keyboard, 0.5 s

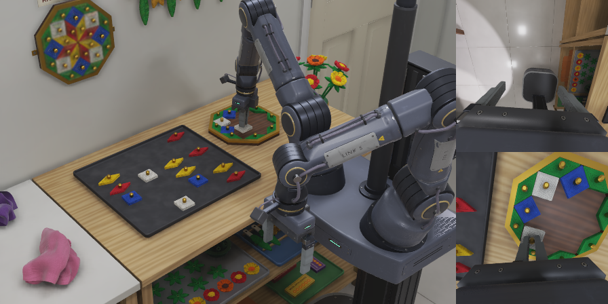R 57 1124 1894, -4 100 3, 46 -1 89, 11. L 126 909 993, 0 100 0, -59 0 81, 110. Base. Camera 1189, 0 55 83, 100 0 0

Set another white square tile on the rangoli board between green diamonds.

R> d2 f18 s1 x4
